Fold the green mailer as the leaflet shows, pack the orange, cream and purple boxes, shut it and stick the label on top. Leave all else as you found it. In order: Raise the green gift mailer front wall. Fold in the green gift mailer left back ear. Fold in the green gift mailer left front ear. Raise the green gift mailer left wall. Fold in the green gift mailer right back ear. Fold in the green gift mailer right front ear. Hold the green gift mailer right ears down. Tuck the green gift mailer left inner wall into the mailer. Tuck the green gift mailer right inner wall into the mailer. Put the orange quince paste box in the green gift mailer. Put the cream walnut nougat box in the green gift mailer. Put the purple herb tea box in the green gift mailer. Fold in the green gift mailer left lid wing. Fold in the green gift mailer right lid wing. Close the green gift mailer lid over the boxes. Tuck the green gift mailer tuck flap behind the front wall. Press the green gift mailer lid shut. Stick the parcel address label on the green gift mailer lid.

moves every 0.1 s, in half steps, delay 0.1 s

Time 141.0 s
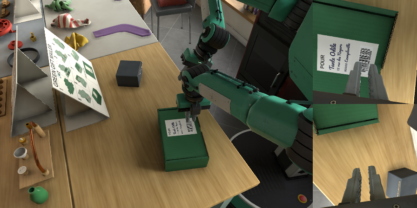C550 R519654416450587494414450490013e557593510 L526669374500600500599500511013e568579299

hold
hold
hold
R504498500500500500537 L504484484500500500537e507490491
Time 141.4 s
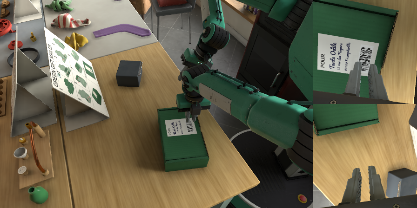C550 R519654415450587494414450490013e556592509 L526669374500600500599500511013e568579298

L504466464e517480474
L504448442e529476453
L506440424e539476438
L506444404e548480425
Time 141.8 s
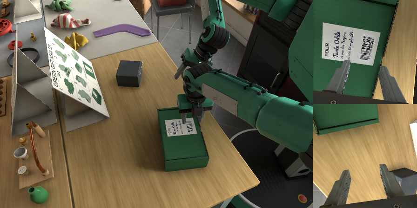C550 R520654416450587494414450490050e557592510 L527663367500600500599500511050e572575293

L508454388e555488417
L511462378e562496414
L511464376e565500416
L510470386e560502430
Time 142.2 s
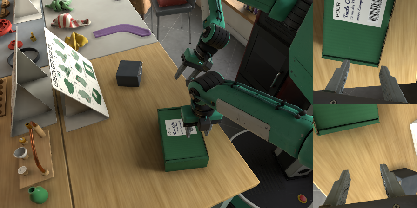C550 R520654415450587494414450490050e557593510 L528653345500600500599500511050e584572276

L509474400e552504443
L508480426e539506460
L505486450e525504475
L503492474
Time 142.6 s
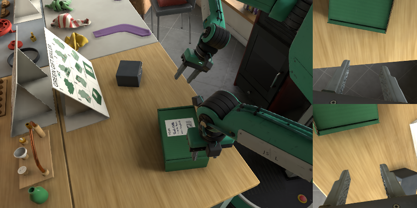C550 R520654415450587494414450490050e557593510 L530648324500600501599500511050e596572262

hold
hold
hold
hold
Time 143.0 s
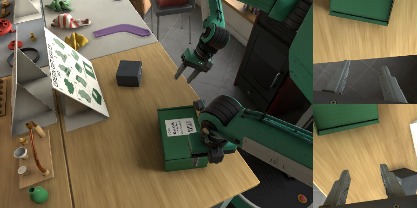C550 R520654415450587494414450490050e556592510 L530647321500600500599500511050e598572261

hold
L502500502
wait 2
L502498502
hold
